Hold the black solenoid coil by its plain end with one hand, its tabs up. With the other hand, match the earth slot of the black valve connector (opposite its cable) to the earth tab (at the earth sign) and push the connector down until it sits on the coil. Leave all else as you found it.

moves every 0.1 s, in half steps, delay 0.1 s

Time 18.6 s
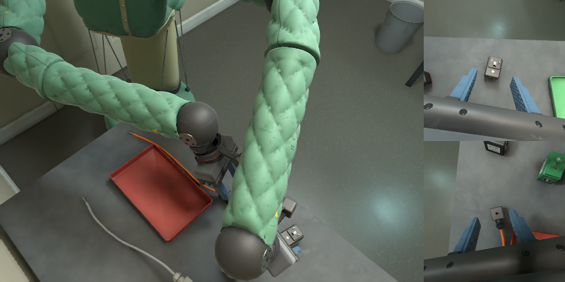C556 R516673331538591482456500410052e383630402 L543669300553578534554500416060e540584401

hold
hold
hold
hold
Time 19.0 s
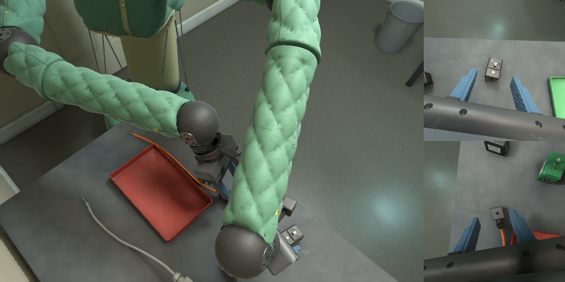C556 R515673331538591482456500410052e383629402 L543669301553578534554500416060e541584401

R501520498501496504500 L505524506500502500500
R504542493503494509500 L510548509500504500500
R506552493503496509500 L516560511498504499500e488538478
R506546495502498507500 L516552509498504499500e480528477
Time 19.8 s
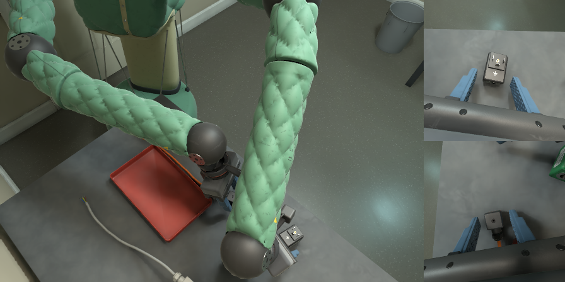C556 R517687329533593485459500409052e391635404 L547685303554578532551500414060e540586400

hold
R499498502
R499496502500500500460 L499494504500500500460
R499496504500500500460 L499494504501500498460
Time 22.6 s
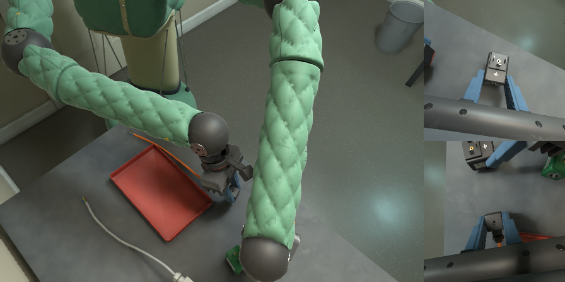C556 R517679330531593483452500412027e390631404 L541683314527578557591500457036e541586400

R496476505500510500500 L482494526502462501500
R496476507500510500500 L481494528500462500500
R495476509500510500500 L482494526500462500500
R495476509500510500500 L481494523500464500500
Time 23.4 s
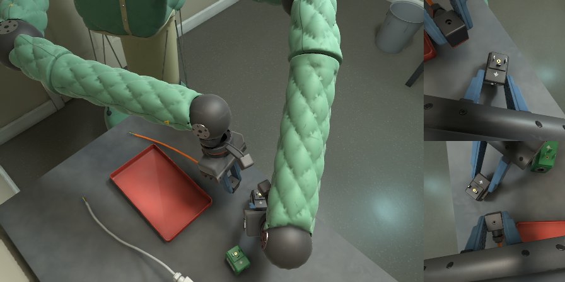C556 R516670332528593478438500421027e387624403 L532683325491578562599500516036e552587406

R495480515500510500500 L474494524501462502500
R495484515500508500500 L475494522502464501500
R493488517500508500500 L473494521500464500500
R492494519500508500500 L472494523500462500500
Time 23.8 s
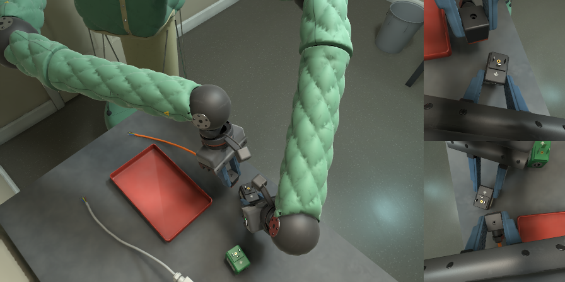C556 R515668335527593476434500425027e385622403 L527683328476577558592500539036e559586412

R494500515500508500500 L473494521500462500500e517506511
R496504513500506500500 L471496521500464500500e516504511
R495506509500506500500 L472500519500466500500e514508508
R496508507500506500500 L474504517499470502500e515514506
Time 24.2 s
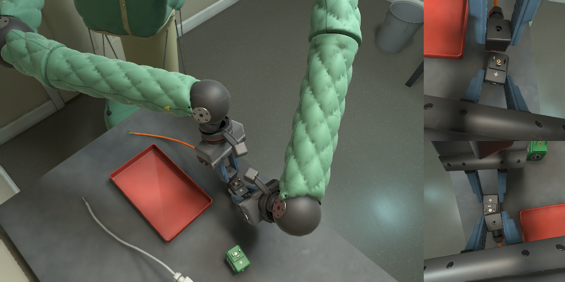C556 R514670337526593475430500429027e384622403 L521683332461578550579500562036e565583418

R496508505 L482506511499478502500
R499506504 L489504507500488500500
R497504503 L496502505
R497504503
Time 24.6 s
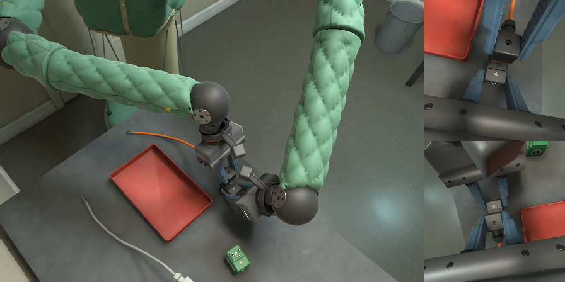C556 R514672338525593475429500430027e383624402 L518685334456577545572500570036e568583420

hold
L499496504500500500500
hold
hold
R500496500
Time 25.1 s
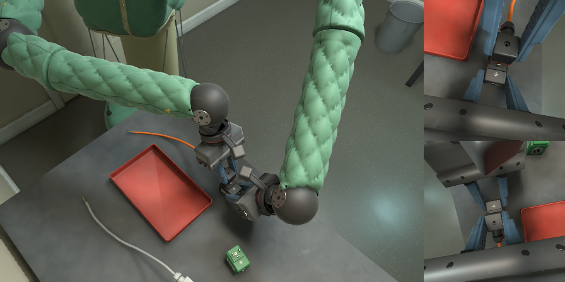C556 R514672338525593475429500430027e383624402 L518685334456577545572500570036e568584421

R502498499499500502500
R502502499 L499496502
R502506501
R498506501e520512502
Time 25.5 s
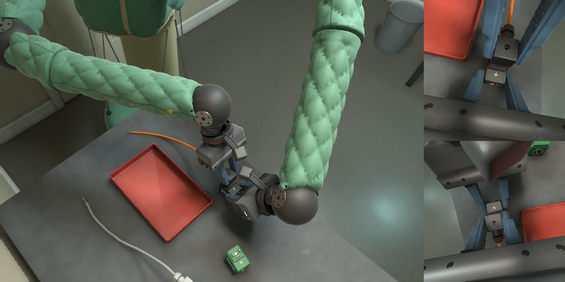C556 R515673337524594474429499430027e385624403 L518685334456577545572500570036e568584420

R497506503e518512501
R497506503e518512501
R499508504
R499508502
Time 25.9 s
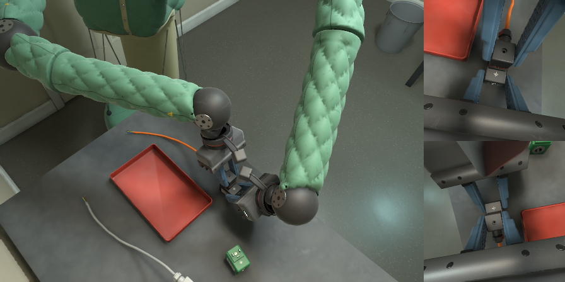C556 R515675337525593474429499430027e385624403 L518685334456577545572500570036e568584420

R499510502
R499512502
R499514502
R499518502502500501500
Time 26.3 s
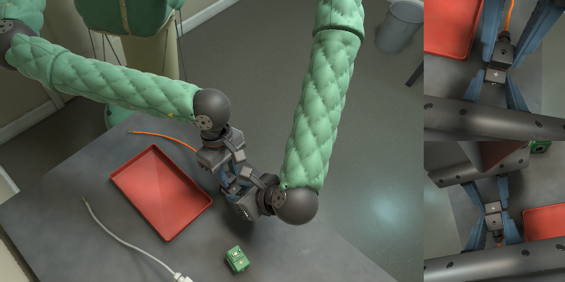C556 R515676337525593474429499430027e385625403 L518685334456577545572500570036e567584420

R499522502
R499524502
R499524502
R499524502
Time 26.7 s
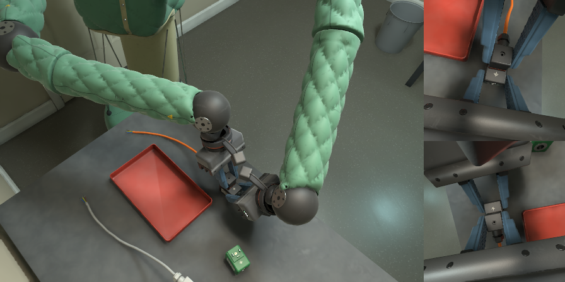C556 R515677337525593474429499430027e385626403 L518685334456577545572500570036e567584420

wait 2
R499514502
R499504502
R499498502
R499494502
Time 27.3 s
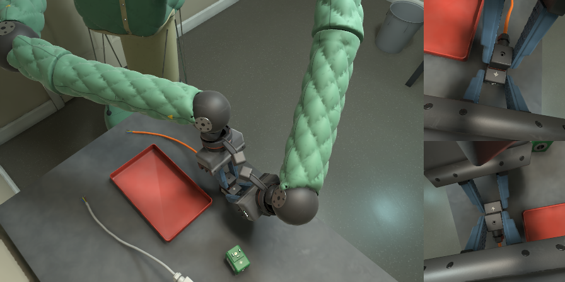C556 R515677337525594475429500430027e385626403 L518685334456577546572500570036e567584420

R499492504
R499490504
hold
hold
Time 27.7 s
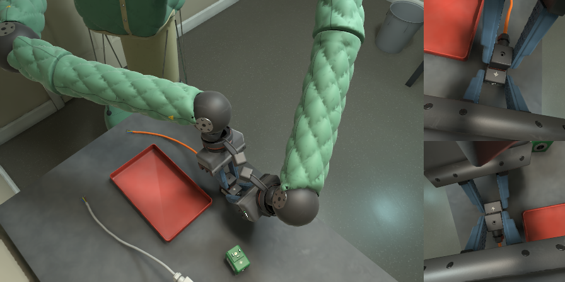C556 R515677337524594475429500430027e385626403 L518685333455577546572500570036e568584420

hold
hold
L499496504500500500500
hold
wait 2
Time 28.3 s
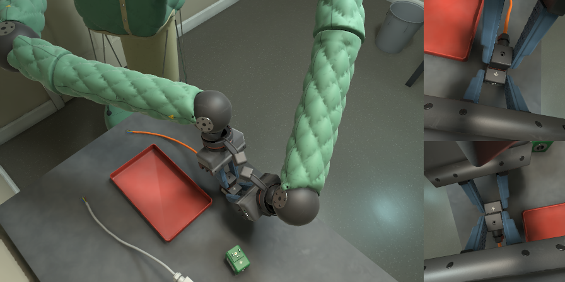C556 R515677337524594475429500430027e385626403 L518685334455577546572500570036e568584420

L499494504
hold
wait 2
R498496501500500500525 L498496501500500500524
R498498501 L497498503
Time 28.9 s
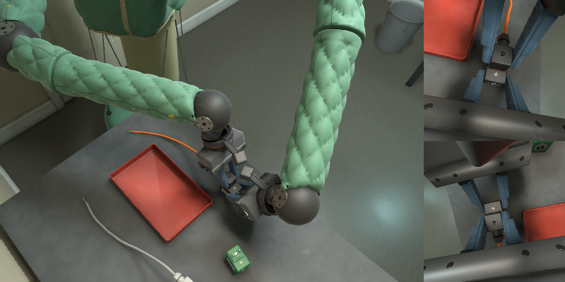C556 R515676337524594475429500430027e385626403 L519684334455577546571500570036e568584421

R499500504
R499500504
R497496503 L502492501
R494484505 L506484495498500499500
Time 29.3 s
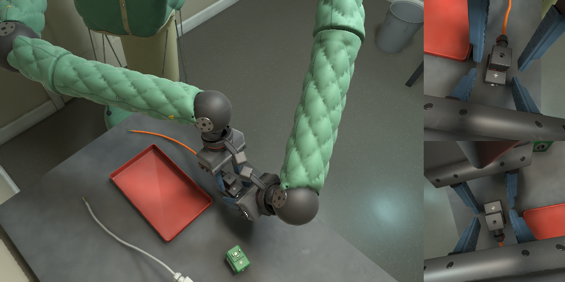C556 R515677337524594475429500430052e385626403 L518684334455577546572500570060e568584421

R494468507 L509470490
R493448510 L515448486
R490434512 L518430480
R490426512e512470501 L521420479
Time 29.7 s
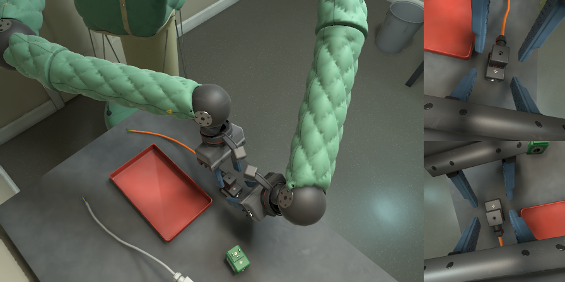C556 R513668338524594475429500430052e383622402 L522675330455577545571500570060e567581421

R491422510e516466503 L523418478
R493428508e518472503 L520426481
R494446507e518484503 L514444488
R497468503 L506466493
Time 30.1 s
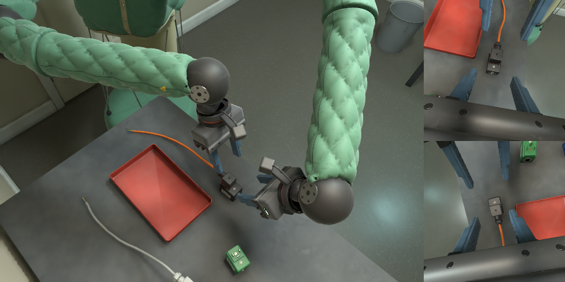C556 R512655340524594475429500430052e382613403 L526662326455577545571501570060e566577422

hold
L499496502
hold
hold
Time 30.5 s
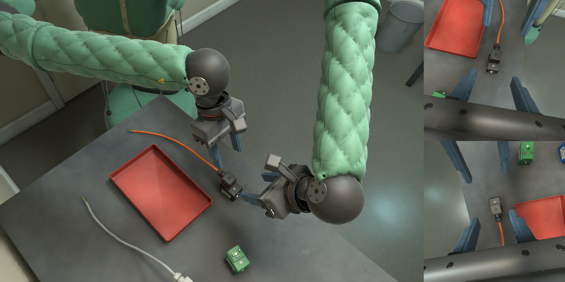C556 R512653339524594475429500430052e382613403 L527660325455577545572500570060e566577422

hold
L496494505
L496492505
hold
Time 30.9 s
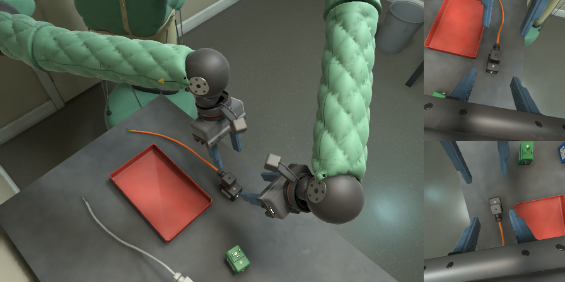C556 R512653340524594475429500430052e382613403 L526659326455577545572500570060e566577422

R499496504
hold
hold
hold
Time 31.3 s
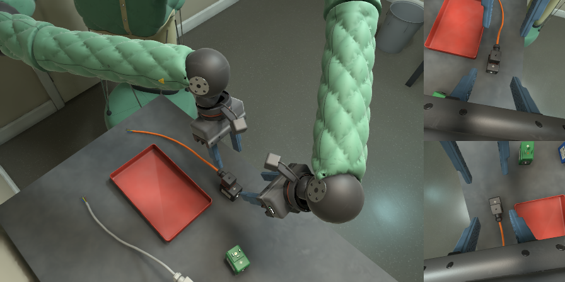C556 R512653340524594475429500430052e382613403 L526659326455577545572500570060e566577422

hold
hold
hold
hold
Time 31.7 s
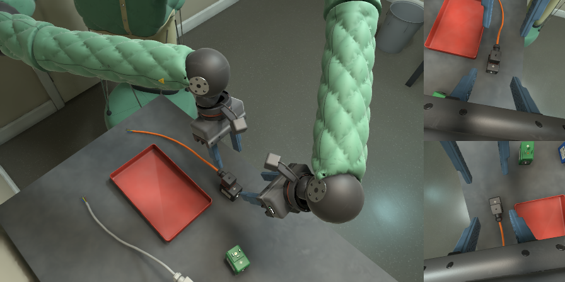C556 R512653340524594475429500430052e382613403 L526659326455577545572500570060e566577422

done
